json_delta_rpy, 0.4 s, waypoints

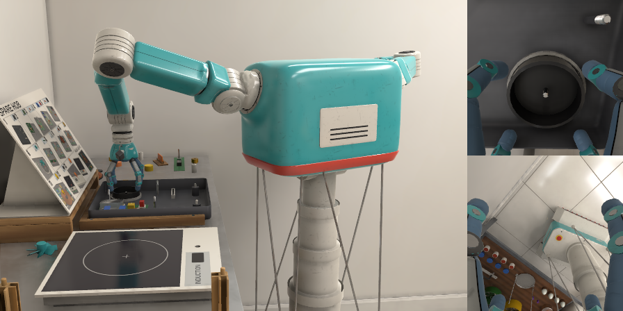R 391 -302 927, -1 1 -100, -93 37 1, 126, tips 0 -73 123, 72 0 123, 0 72 123, -72 0 123. L 263 512 851, -2 -1 -100, -41 91 0, 92, tips 0 53 123, 52 0 123, 0 -53 123, -53 0 123. Base. Camera -1196 877 1296, 87 -43 -24, -45 -90 0

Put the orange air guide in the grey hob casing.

{"right": {"position": {"x": -0.3, "y": -0.1, "z": 0.0}}, "left": {"position": {"x": 0.5, "y": -0.2, "z": 47.9}, "rotation": {"roll": -0.1, "pitch": -0.7, "yaw": -1.0}, "grip": 0.74, "thumb": {"thumb_x": 0.0, "thumb_y": 0.1, "thumb_z": -0.1}, "index": {"index_x": -0.8, "index_y": 0.0, "index_z": -0.1}, "middle": {"middle_x": 0.0, "middle_y": -0.4, "middle_z": 0.0}, "ring": {"ring_x": -0.7, "ring_y": 0.0, "ring_z": -0.1}}, "base": {"forward": 0.9, "left": 0.0, "turn_left": 0.0}}
